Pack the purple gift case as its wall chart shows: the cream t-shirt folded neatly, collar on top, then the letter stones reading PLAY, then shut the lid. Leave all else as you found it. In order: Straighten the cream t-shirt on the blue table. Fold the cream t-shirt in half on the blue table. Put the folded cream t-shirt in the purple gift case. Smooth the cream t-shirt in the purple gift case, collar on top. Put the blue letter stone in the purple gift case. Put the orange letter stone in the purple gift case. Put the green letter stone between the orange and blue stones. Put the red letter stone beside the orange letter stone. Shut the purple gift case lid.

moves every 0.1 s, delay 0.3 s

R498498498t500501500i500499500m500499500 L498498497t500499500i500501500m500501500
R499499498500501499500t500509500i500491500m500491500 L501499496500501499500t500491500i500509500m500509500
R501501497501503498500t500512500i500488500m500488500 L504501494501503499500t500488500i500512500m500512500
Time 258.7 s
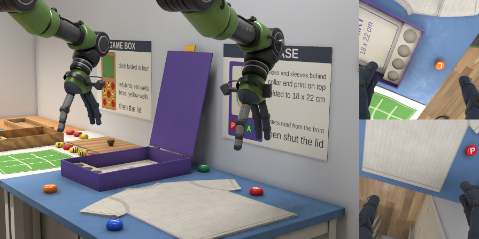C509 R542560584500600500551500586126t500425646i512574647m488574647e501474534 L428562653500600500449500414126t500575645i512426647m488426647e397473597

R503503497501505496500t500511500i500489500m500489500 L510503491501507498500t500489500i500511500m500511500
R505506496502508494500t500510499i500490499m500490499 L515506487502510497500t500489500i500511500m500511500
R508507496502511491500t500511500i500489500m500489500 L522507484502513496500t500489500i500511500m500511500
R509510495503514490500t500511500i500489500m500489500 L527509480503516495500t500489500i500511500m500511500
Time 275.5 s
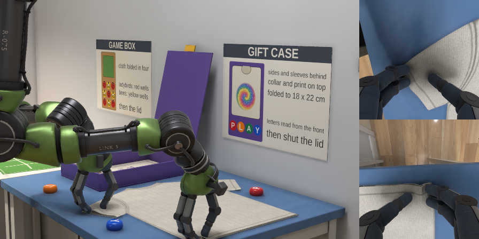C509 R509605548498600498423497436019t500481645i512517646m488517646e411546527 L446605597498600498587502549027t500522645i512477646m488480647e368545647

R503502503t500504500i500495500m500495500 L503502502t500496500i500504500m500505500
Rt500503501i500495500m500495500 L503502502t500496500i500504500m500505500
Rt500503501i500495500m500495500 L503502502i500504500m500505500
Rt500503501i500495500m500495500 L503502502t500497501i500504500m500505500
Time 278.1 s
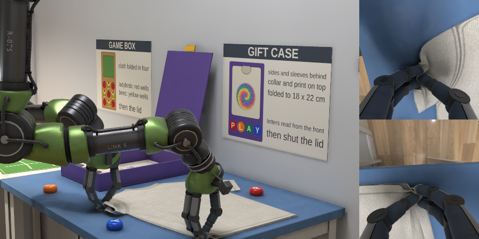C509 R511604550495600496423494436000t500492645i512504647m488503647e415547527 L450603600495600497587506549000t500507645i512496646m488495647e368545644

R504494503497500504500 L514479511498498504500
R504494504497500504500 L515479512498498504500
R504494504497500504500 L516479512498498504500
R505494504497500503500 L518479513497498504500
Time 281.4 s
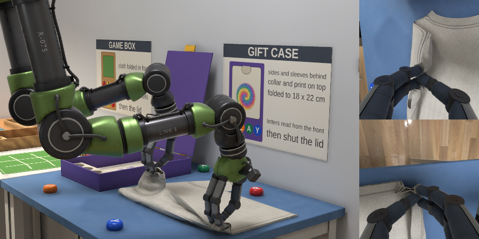C509 R520600556471593479428464440000t500492645i512504647m488503647e440546533 L482587623470593479575536556000t500507645i512496646m488495647e400546630

R504503504497500504500 L515518512498497503500
R504503503497500504500 L514518510498498503500
R503503503497500504500 L513517510498498504500
R503503503497500504500 L512516509497498504500
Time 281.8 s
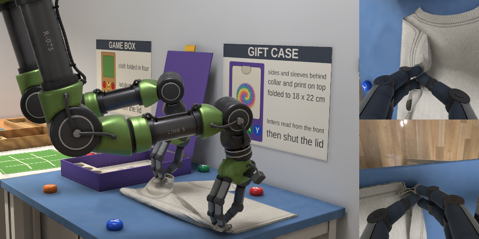C509 R522601558468591475430459441000t500492645i512504647m488503647e445545535 L488593627466591476571541557000t500507645i512496646m488495647e407545631

R502502503 L510514509498498504500
R502502502498500503500 L508512507498498503500
R501501501498500503500 L506509505498498503500
R501501501 L504506503
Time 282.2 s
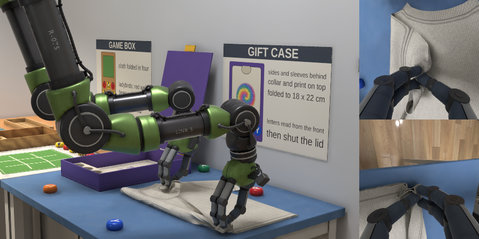C509 R523602559463589472432454443000t500492645i512504647m488503647e449544537 L492599630463589473568546557000t500506645i512496646m488495647e414543632

L502504503
R500500501499500501500 L501503502
hold
hold
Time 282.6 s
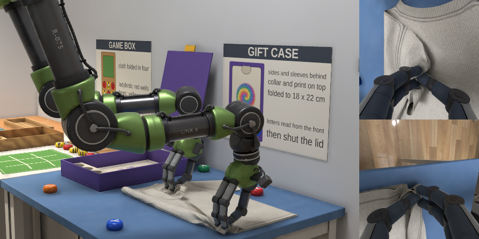C509 R524602559460587471433451444000t500492645i512504647m488503647e452543538 L494602632460587470565549557000t500506645i512496646m488495647e418541633

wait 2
R499497499 L499499500
R499495499499500501500
R500491499498500502500
R500488500498500503500
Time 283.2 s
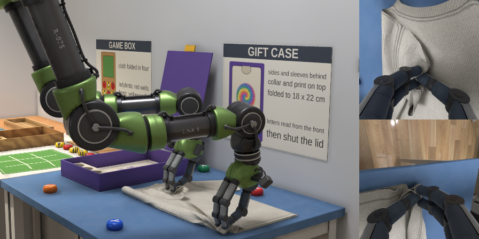C509 R524603559460587470434450444000t500492645i512504647m488503647e453543538 L495602632460587470565549557000t500506645i512496646m488495647e419541634

R501485500497500504500
R501484500497500505500
R502485500496500505500
R501487500496500505500
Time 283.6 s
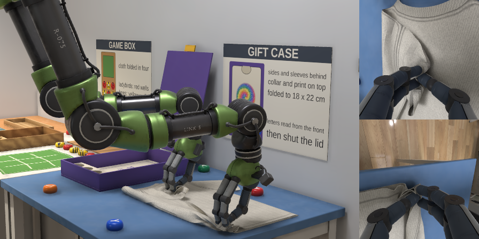C509 R524600559458585469435448445000t500492645i512504647m488503647e454542539 L495602632460587470565549557000t500506645i512496646m488495647e419541634

R501490500496500505500
R501491500496500505500
R502494500496500505500
R502496501496500506500
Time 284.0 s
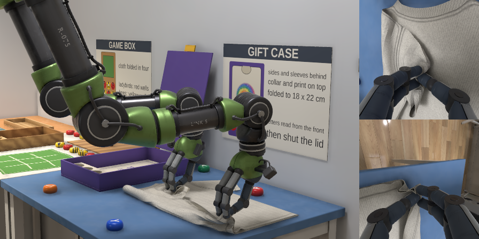C509 R525596559454582466438443447000t500492645i512504647m488503647e458541540 L495602632460587470565549557000t500506645i512496646m488495647e419541634

R504499503496500506500
R505501504496500506500
R508503505496500506500
R509504506495500505500
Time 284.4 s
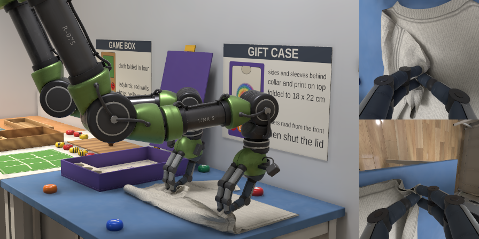C509 R526594559449577462441437450000t500492645i512504647m488503647e462539542 L495602632461587470565549557000t500506645i512496646m488495647e419541634

R509505507496500505500
R508506506496499505500
R507508506497499504500
R506510505497500503500
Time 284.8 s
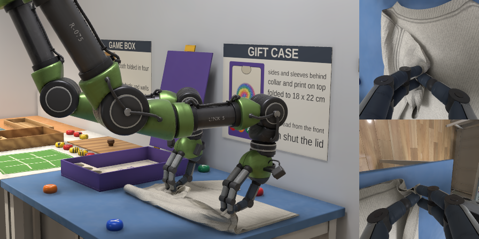C509 R528595560444572459446431453000t500492645i512504647m488503647e468536545 L495602632461587470565549557000t500506645i512496646m488495647e419541634

R504511504498500503500
R503511503498500502500
R502510502
R501508502499500501500
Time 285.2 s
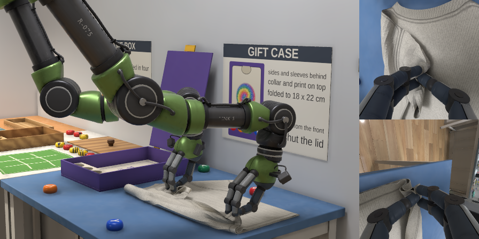C509 R530597562441567456449426455000t500492645i512504647m488503647e475531548 L495602632461587470565549557000t500506645i512496646m488495647e419541633

hold
hold
hold
hold
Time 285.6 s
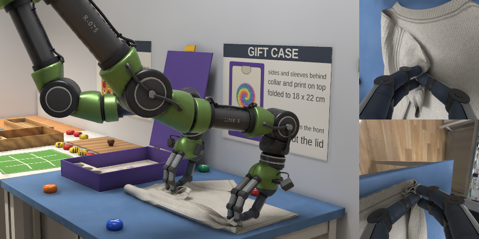C509 R532601563439565454451424457000t500492645i512504647m488503647e479528550 L495602632460587470565549557000t500506645i512496646m488495647e419541633

R498500499
R496500498 L498500499
R495501497501500499500
R494501496 L497500498
R493501496501500498500
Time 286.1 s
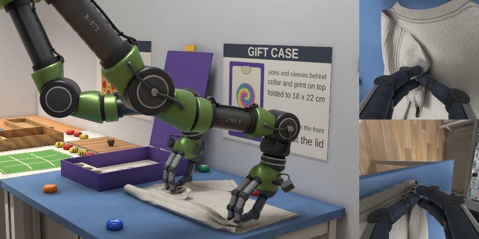C509 R532601563439564454452424457000t500492645i512504647m488503647e480527551 L495602632460587470565549557000t500506645i512496646m488495647e419541633

R494500496501500498500 L496500498
R494501497
R494501497501500499500 L497500499
hold
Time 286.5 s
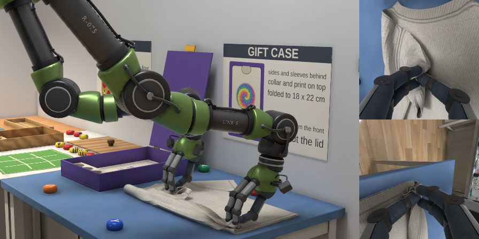C509 R530602562439565455451424457000t500492645i512504647m488503647e478529549 L494603632461587470565549557000t500506645i512496646m488495647e418541633

hold
hold
hold
hold
